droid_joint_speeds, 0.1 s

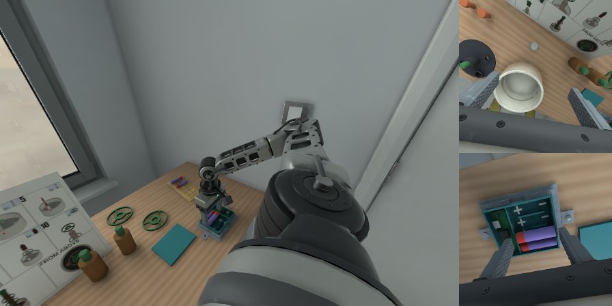R joints 98 93 -123 116 -103 67 -146, 298 -424 851, 0 0 -100, 15 99 0, 72. L joints 106 10 -98 72 -74 90 -111, 494 15 1061, 0 0 -100, 15 -99 0, 110. Torso joints 432. Base. Camera 77 -83 1332, 36 -80 -48, -91 -40 0

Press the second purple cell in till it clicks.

[0.00, 0.00, 0.00, 0.00, 0.00, 0.00, 0.00, 0.67, 0.00, 0.00, 0.00, 0.00, 0.00, 0.00, 0.00, 0.00, 0.000, 0.000, 0.000, 0.00]
